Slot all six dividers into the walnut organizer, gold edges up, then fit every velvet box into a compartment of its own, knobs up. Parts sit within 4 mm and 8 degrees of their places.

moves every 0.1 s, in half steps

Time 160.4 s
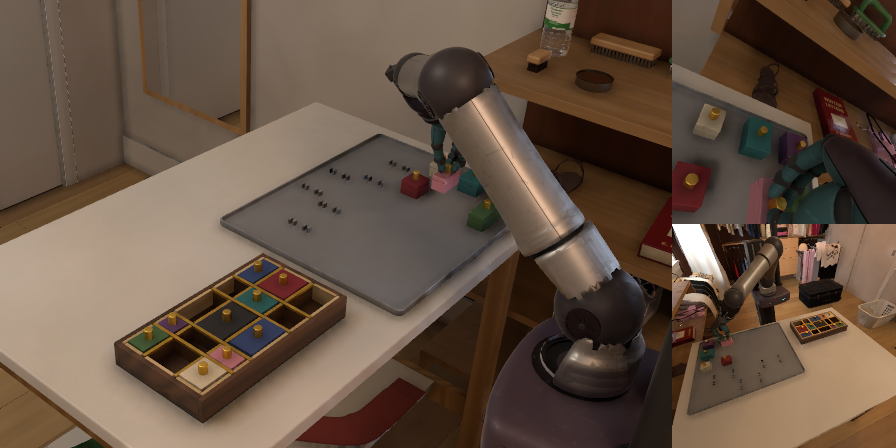C532 R562696615500600500585500553006t515536625i524558625m506558625r490540560l479540554e546614515

R395476376500458500500e516434381
R391490371500452500500
R389496370500448500500
R389500368500446500500
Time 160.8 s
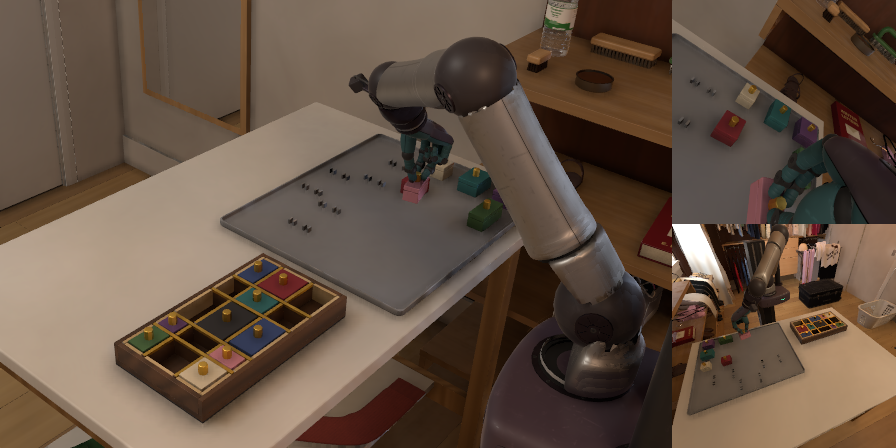C532 R545693596500600500569500572006t515536625i524558625m506558625r490541559l478541553e549604496

R391500369500446500500
R391500369498446499500
R391500371498448499500
R389500370498446499500
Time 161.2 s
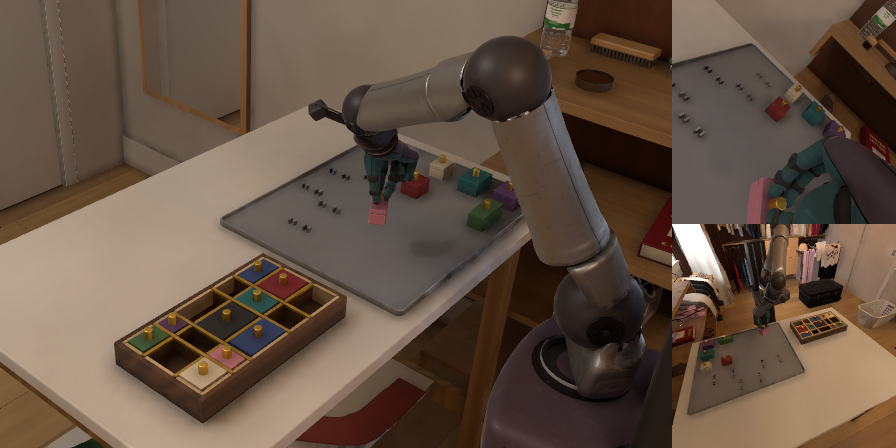C532 R527693575500600500545500589006t515536625i524558625m506558625r490541559l478541553e555598481

R389500370500446500500
R389500368499446502500
R389498368499448502500
R391500371497448501500
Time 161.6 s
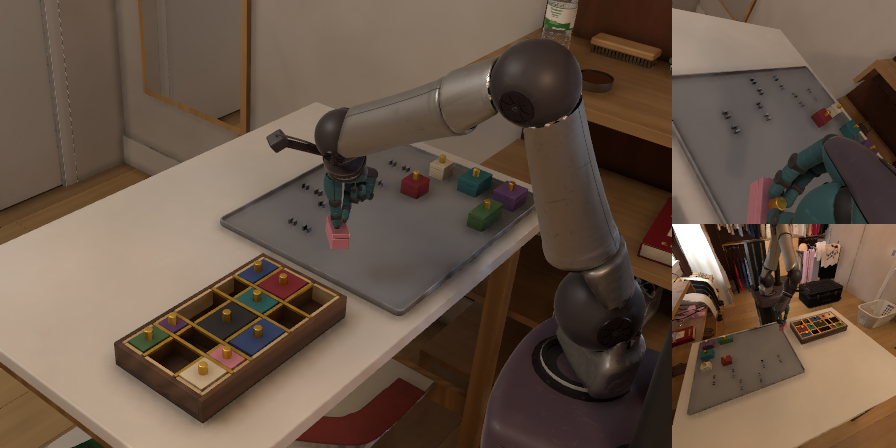C532 R509693554500600500517499599006t515536625i524558625m506558625r490541559l478541553e561595473

R391498371500446500500
R391500371500446500500
R389498370500446500500
R391498371497448501500
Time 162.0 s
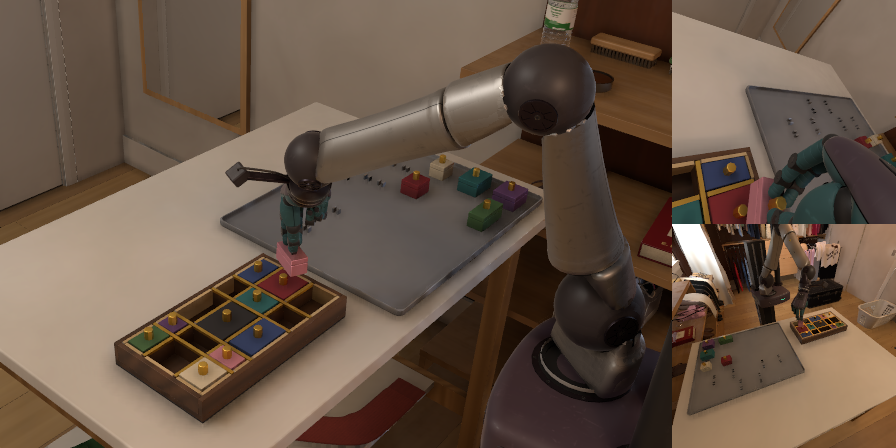C532 R491693533500600501487499599006t515536625i524558625m506558625r490541559l478541553e562595468

R391498371497448501500
R391500371499448502500
R391506371499454502500
R397514375499464502500
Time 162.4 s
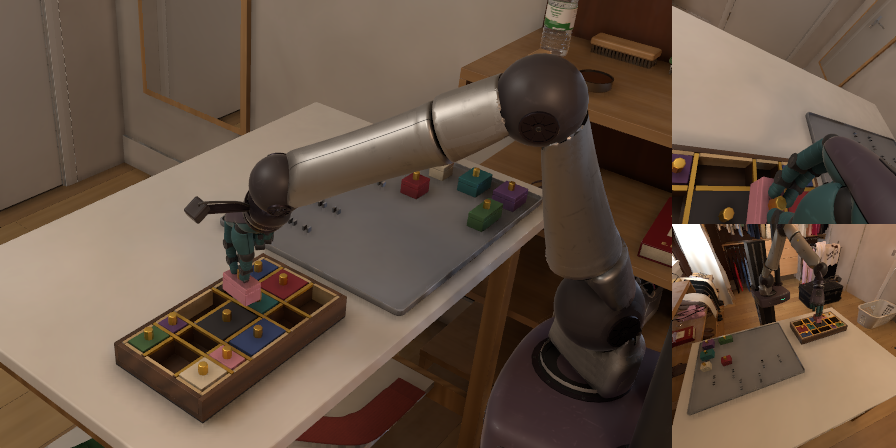C532 R473694513500600500460500592006t515536625i524558625m506558625r490541559l478541553e559597464

R417530399500478500500
R440542428500488500500
R468538459
hold
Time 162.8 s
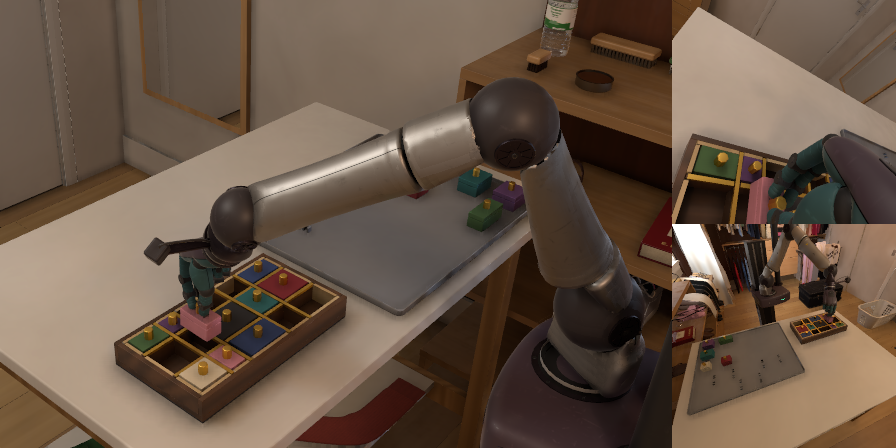C532 R461699499501600501451500587006t515536625i524558625m506558625r490541559l478541553e552602460

hold
hold
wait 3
R503498503
hold
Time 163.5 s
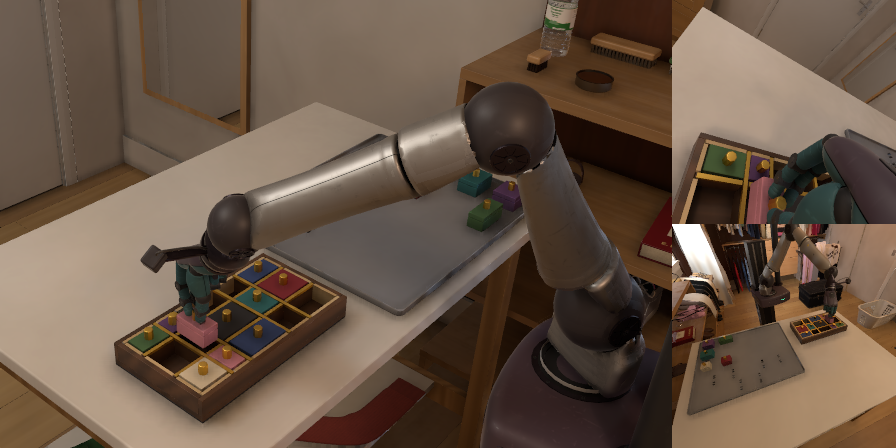C532 R461700498500600500451500587006t515536625i524558625m506558625r490541559l478541553e551603459

hold
R504498501
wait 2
R504502501498500499500
R504506501497498497500
R504514501
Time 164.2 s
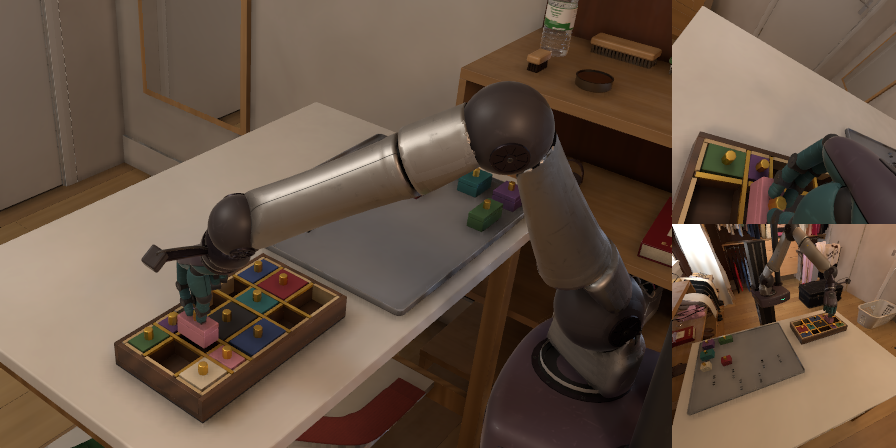C532 R461701498501600500451501587006t515536625i524558625m506558625r490541559l478541553e551603460

R504522501
hold
R504512501
hold
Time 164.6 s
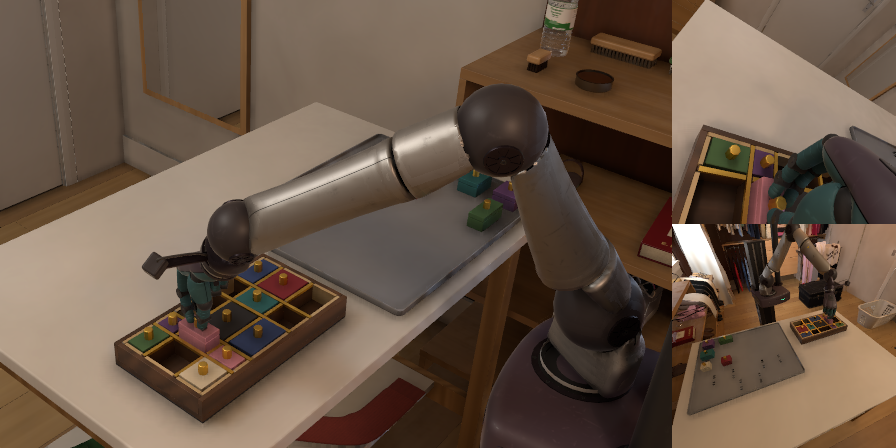C532 R461704498502600499450502587006t515536625i524558625m506558625r490541559l478541553e550604460

hold
hold
R503510499
R501520498
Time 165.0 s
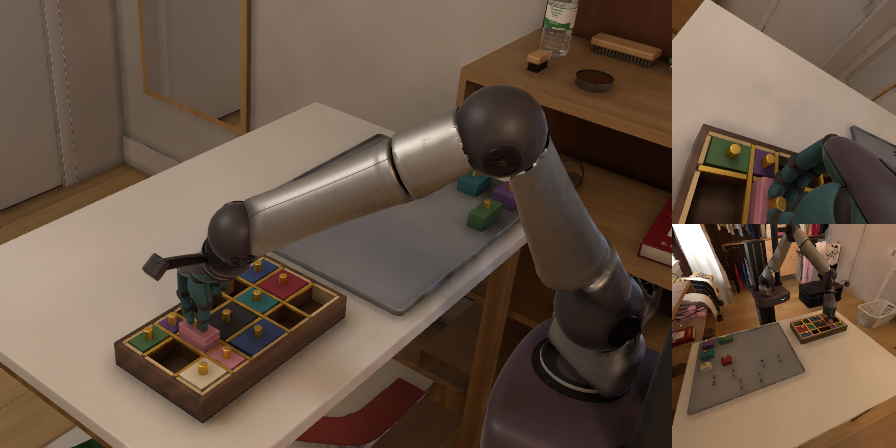C532 R461705498502600499450502587006t515536625i524558625m506558625r490541559l478541553e549604459

R501532498
R500532500
R502524501
hold
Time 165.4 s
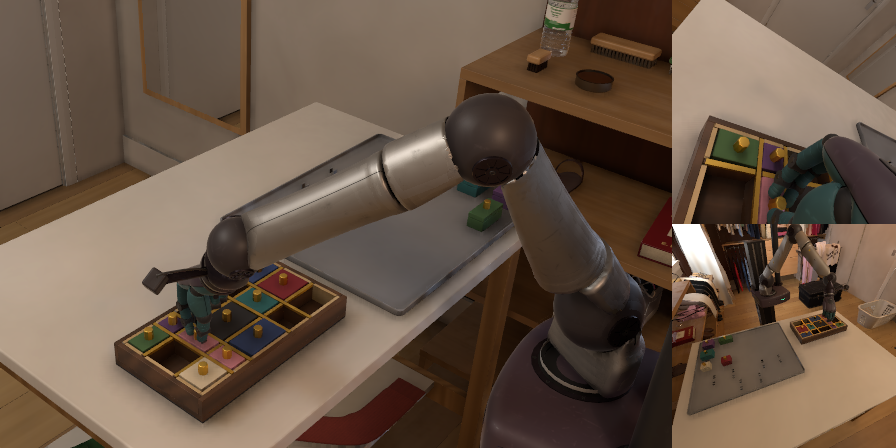C532 R461710498502600499450502587006t515536625i524558625m506558625r490541559l478541553e547606458

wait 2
Rt500503499i500499500m500498499
R504494501t500499500i500499500m500499500
R508466507500502500500t500498500i500502500m500502500
R516440520500504500500t500496500i500504500m500505500
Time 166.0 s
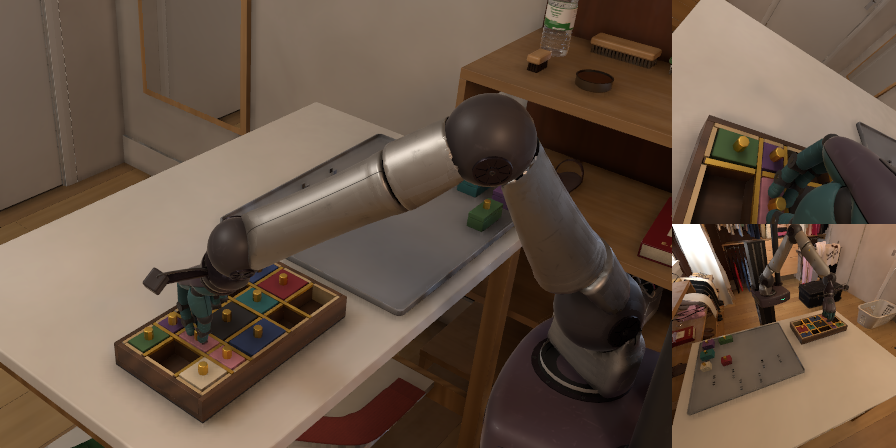C532 R461709498502600499451502587009t515535625i524558625m506558626r490541559l478541553e547606458

R538434556500512500500t500490500i500510500m500510500r500500502l500500501
R563450592500520500500t500492500i500508500m500508500r500499503l500498503
R582472622500532500500r500498503
R591488634500540500500i500501500m500501500r500499503l500499504
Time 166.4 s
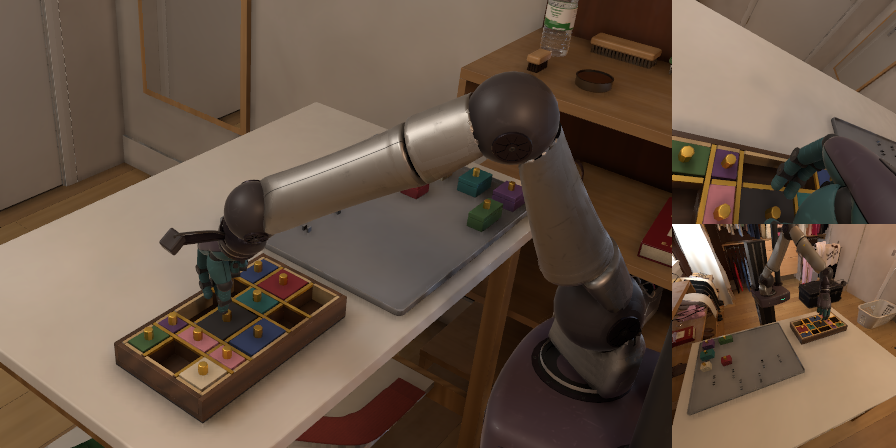C532 R469700510502600499459502591026t515526625i524567625m506568625r490540562l478539556e553601463

R592494636500546500500l501500503
R594498637500550500500r500500502
R594498637500552500500r500500502
R596498637501552498500l500500501
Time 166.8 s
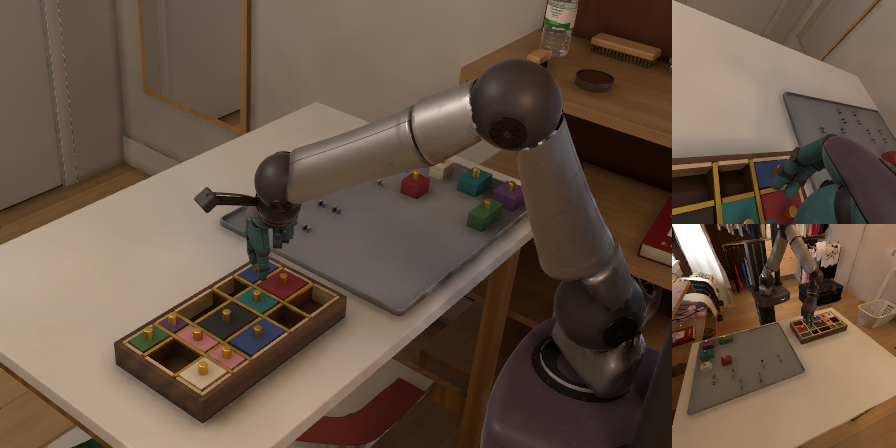C532 R483700532501600498484502599027t515526625i524567625m506568625r490539565l479539559e554600468

R596498637501550498500r500501501
R596498637503550499500
R594498637502550501500
R594498637502550501500e472516556
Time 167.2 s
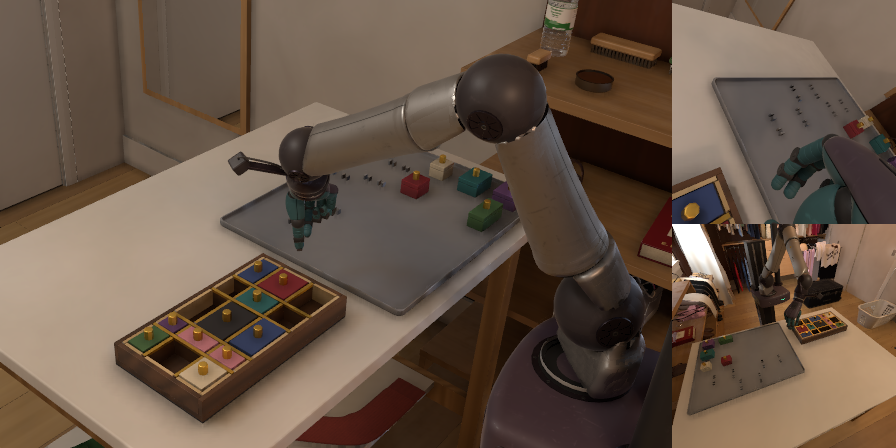C532 R498700554501600498512502599027t515526625i524567625m506568625r490540566l479539560e551601474

R594498637502550501500
R594500637502550501500
R596500637501550498500
R593500639500550500500
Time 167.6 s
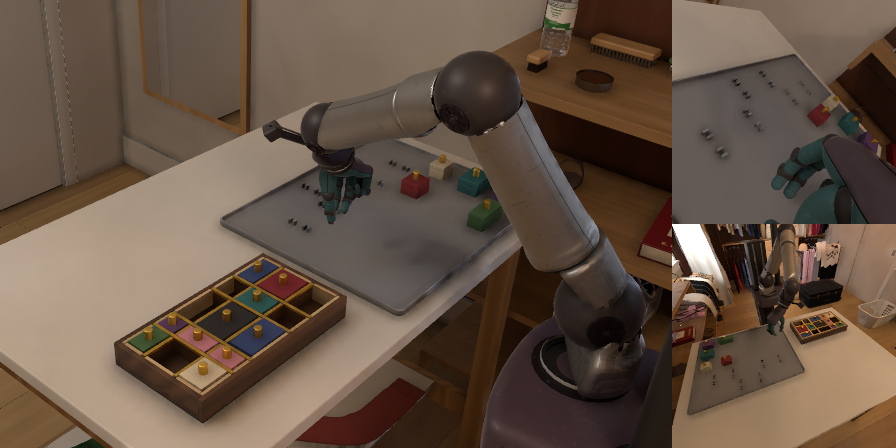C532 R512700575501600499539501592027t515526625i524567625m506568625r490540566l479539560e546604484

R596498637500550500500
R596498637502552501500
R596498637502552501500
R594500637502550501500
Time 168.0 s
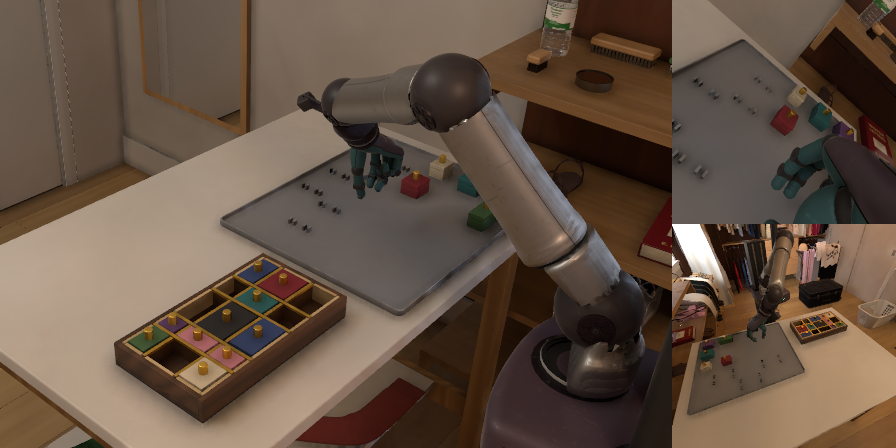C532 R527700597500600499563501578027t515526625i524567625m506568625r490540566l479539560e541611499

R594500637502550501500
R594500637502548501500
R593506634502544501500
R590516629502536501500
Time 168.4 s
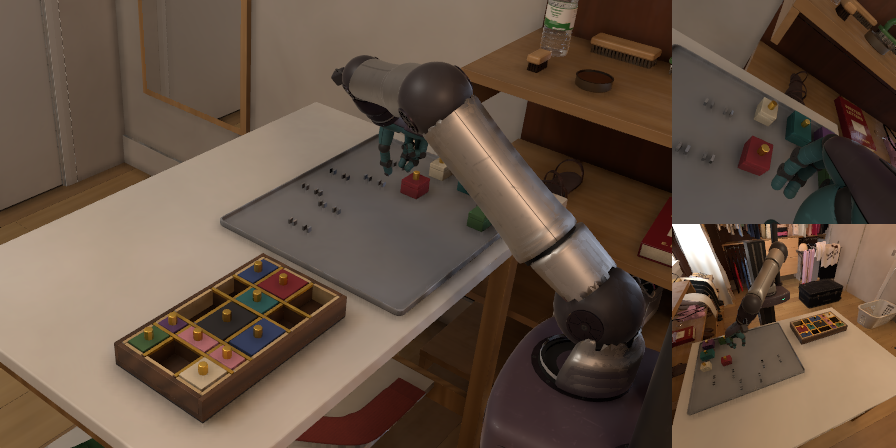C532 R542700619500600499581501558027t515526625i524567625m506568625r490540566l479539560e540622519

R574532604502524501500
R555544574
R530538540
R515522518
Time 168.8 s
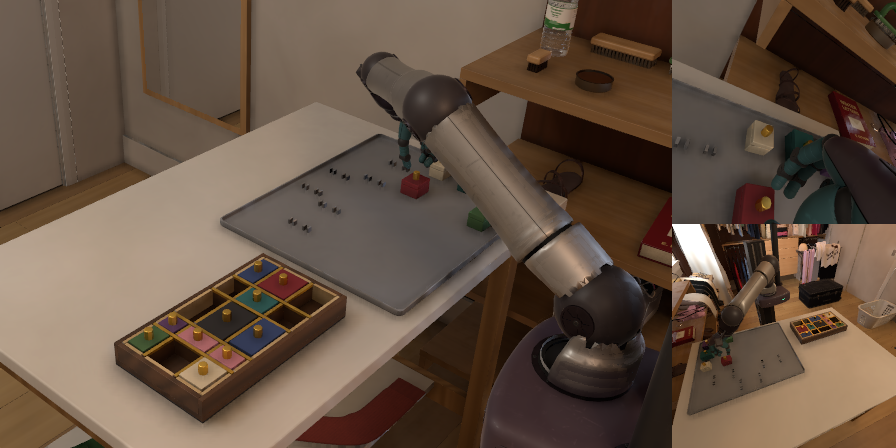C532 R552706634500600499587501549027t515526625i524567625m506568625r490540566l479539560e543632533

hold
hold
hold
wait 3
R499498496
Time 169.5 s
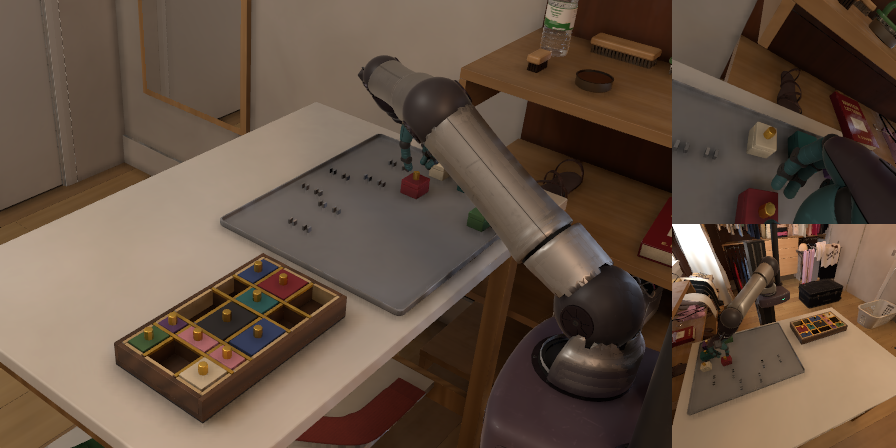C532 R552707635500600500587500549027t515526625i524567625m506568625r490540566l479539560e543633533

hold
hold
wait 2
R503512499t500506500i500495500m500495500
R502524501500502500500
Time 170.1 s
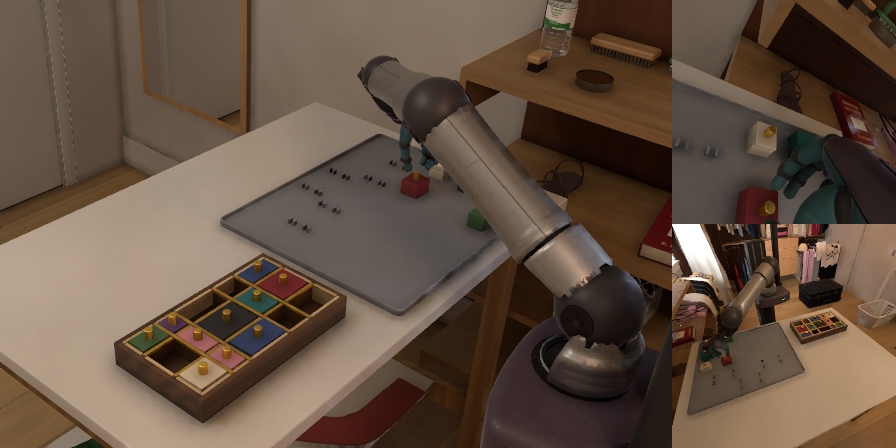C532 R552707634500600500587500549024t515527625i524566625m506567626r490540566l479539560e543633533

R502530501t500506500i500495500m500494500
R500526500t500506500i500495500m500494500
R501516498t500505500i500495500m500495500
Rt500506500i500495500m500494500
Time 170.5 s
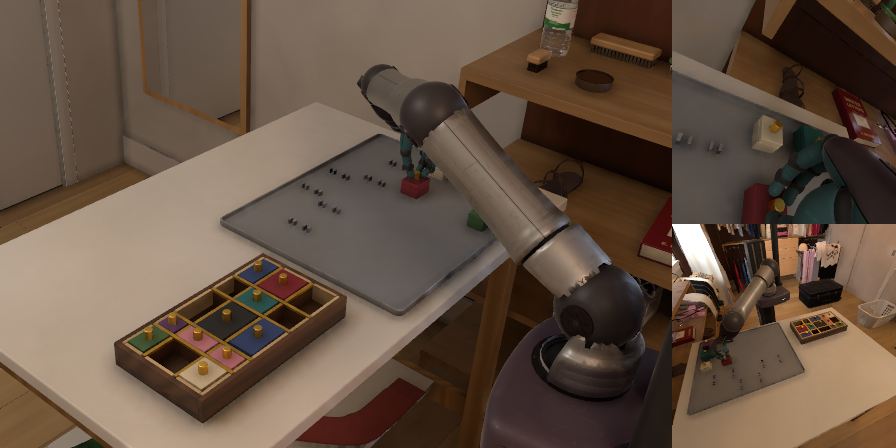C532 R552711635500600500588500548010t515534625i524559626m506559626r490540566l479539560e542635534

Rt500501500i500494500m500494500
Rt500500499i500494499m500499499
Rt501507498i499498499m500498498
Rt501511497m500498498r500500497l500500497
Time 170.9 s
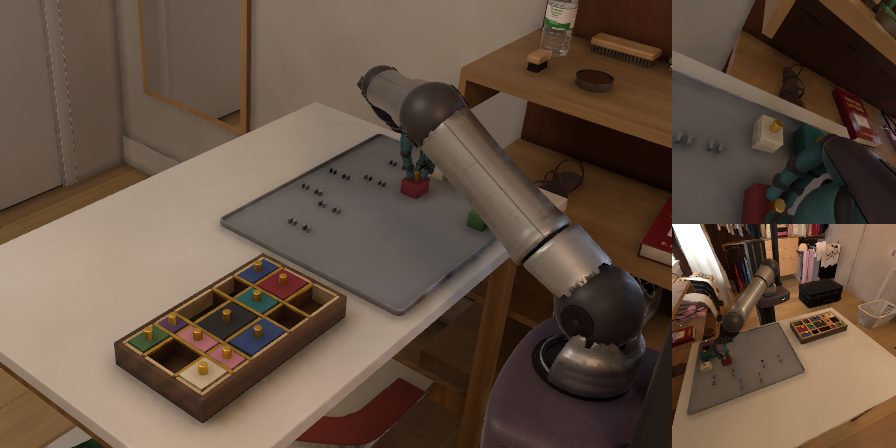C532 R552712635500600500588500548007t515534625i525556626m506557625r490540566l479539560e542635534

Rt501509498
R503494499t500506498r500500497
R503468499i499497499r500501498l500501498
R500436494501498498500r500501498
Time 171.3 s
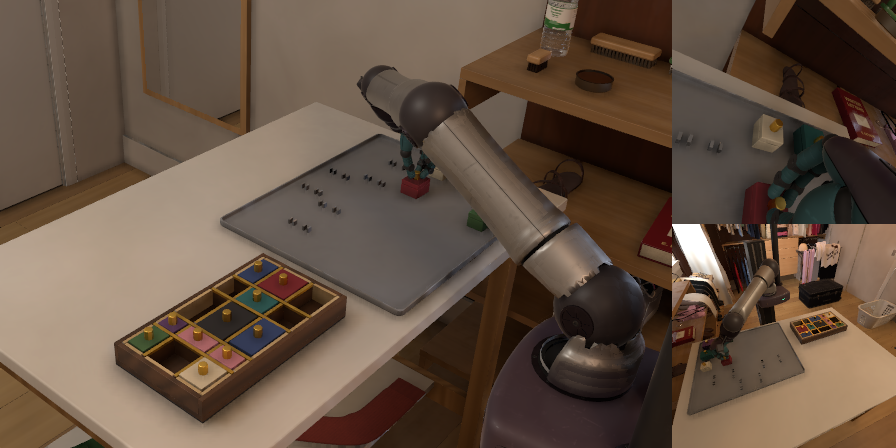C532 R552711634500600500588500548006t515536625i524557626m506558625r490540562l478540556e542635534

R487404470501494498500
R471394439500486500500
R452412401500472500500
R439444373500458500500
